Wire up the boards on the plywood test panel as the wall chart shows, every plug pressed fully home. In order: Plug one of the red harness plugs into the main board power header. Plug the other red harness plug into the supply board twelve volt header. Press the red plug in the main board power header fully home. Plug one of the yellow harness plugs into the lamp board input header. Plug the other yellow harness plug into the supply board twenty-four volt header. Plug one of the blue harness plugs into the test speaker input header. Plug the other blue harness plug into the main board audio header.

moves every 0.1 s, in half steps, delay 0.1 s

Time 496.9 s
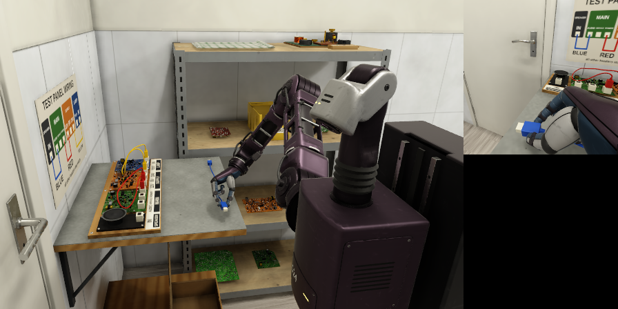C522 R496628478501578437403485479008t513524605i513549606m506538553r492535547l482534543e549549484

R446454483530464542500m500499503r500500502
R440470481530462542500t501508498i501492497
R439484482528462542500t501509497i501491497
R441490483528464542500t501511497i502490497m500500499r499500500
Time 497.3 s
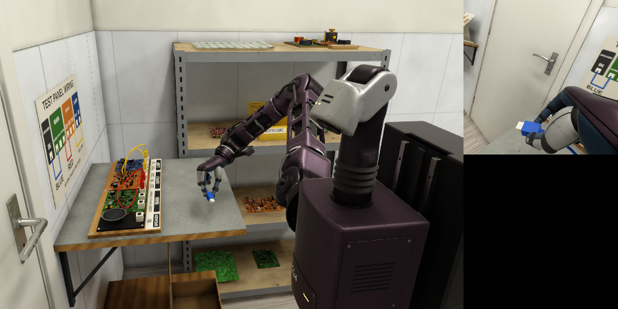C522 R485620476491589455420467450007t514523605i513548606m506537555r492535549l482534544e552548484

R443492482530464542500t501512497i502489496r499501499l500501499
R442492480530464542500t501513497i502488496m500501498r500501498
R443494482530464542500t501514496i502486495r500501498
R444494484530464542500i502487495
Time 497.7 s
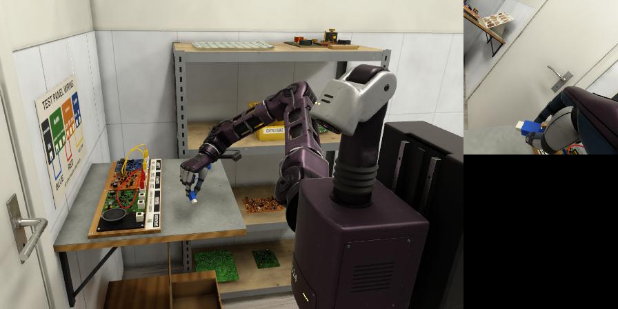C522 R473618473474592469448460425007t514524605i513548606m506537554r491536548l482535543e549554487

R444494484530464542500m500500499
R441494483530464542500
R441494483530464542500
R439494484530464542500
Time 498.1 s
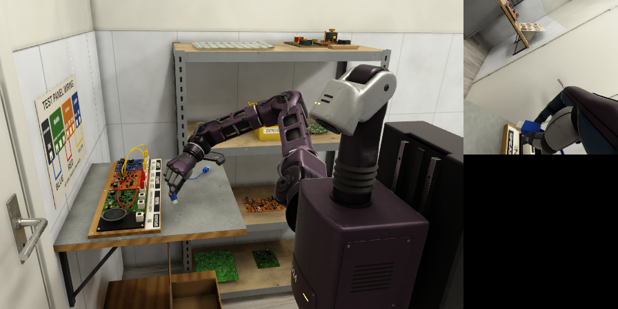C522 R460617470455587479481467407007t515524605i513548606m506538553r491536547l482535543e543561490

R434496482530462542500
R430498483530464542500
R433506484528470536500
R442516485523476530500
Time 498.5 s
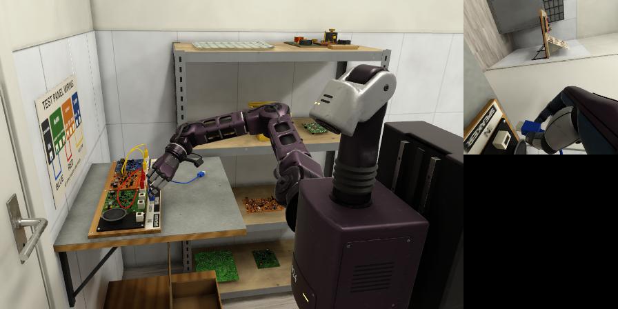C522 R446616467436575481513487402007t515524605i513548606m506538553r491536547l482535543e534570493

R463528489514484518500
R480534493506492510500
R494524496t500512497i502489496
Rt500508498i501493497
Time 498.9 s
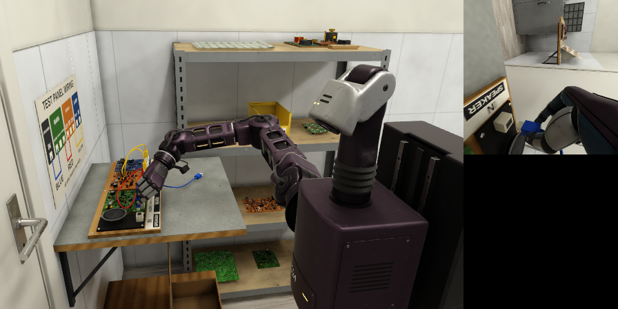C522 R439622466430568481524497403007t515524605i513548606m506538553r491536547l482535543e527579493

Rt500507499i501494498m500500501r500499501
Ri501493498m500499502l501499501
Rr500499502l501499502
R502502499t500507498m499500502
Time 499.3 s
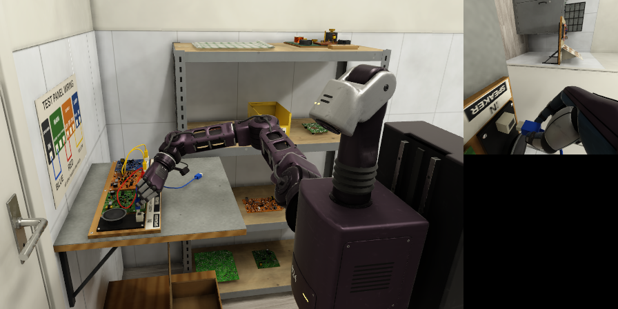C522 R439622466429568481524497403007t515523605i513549606m506537554r492535548l482535544e527579493

R503508501
R503510503502498499500
hold
hold
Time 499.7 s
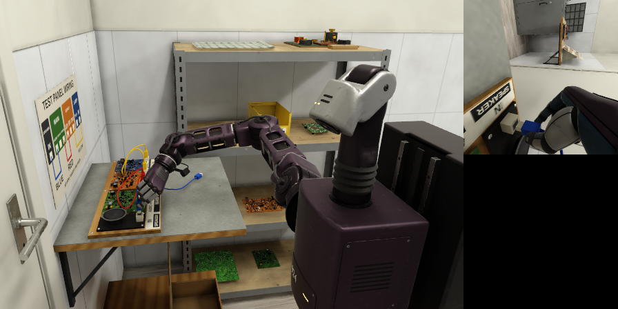C522 R440624467430569481524498403007t515523605i513549606m505537556r492535549l482534545e527579493

hold
R501500497498500501500
R501502497496500502500
R501504497
R501504497
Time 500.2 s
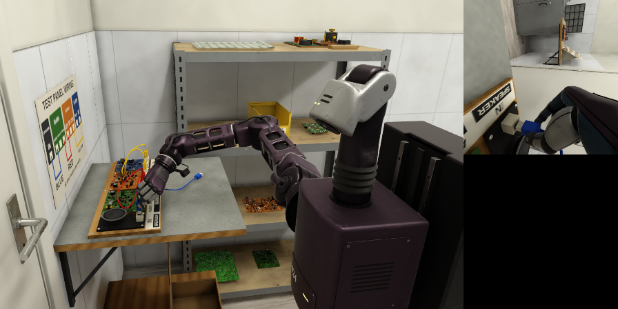C522 R440624466429568480524497403007t515523605i513549606m505537556r492535549l482534545e527579493

R501504497
R501506497
R499506498
R499506498
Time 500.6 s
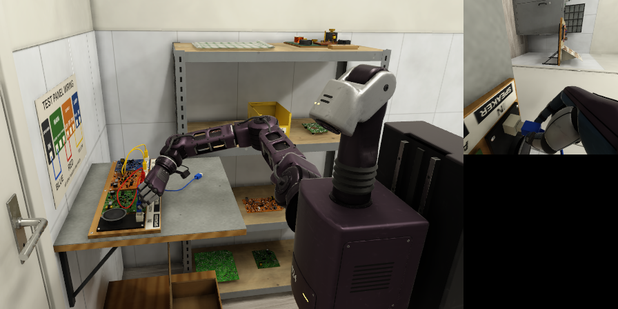C522 R440625466429568480524496403007t515523605i513549606m505537556r492535549l482534545e527580493

Ri501492497
Rt501508498i501490497
R499502498500500500500t502510498i502489496m500500499r500500499l500500499
Rt502511497i502488496m500500498r500501498
Rt502512497i502487495
Rt503524491i505476488
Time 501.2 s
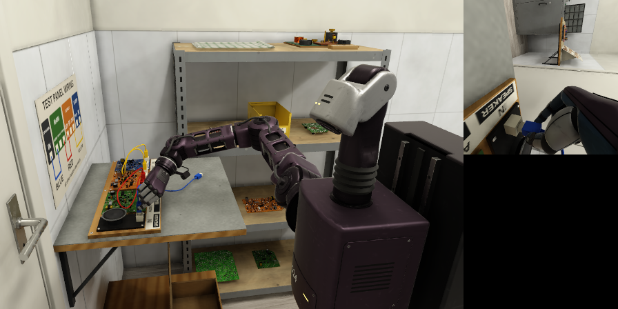C522 R440625466429567480524496403007t514524605i513548606m505538555r492536548l482534544e527580493

Rt505538481i508464476r500500501
R499504498498500501500t507545472i511459467r499500500
R500506500496500500500i511459466r500500499l500501499
R498506501495500498500m500500499
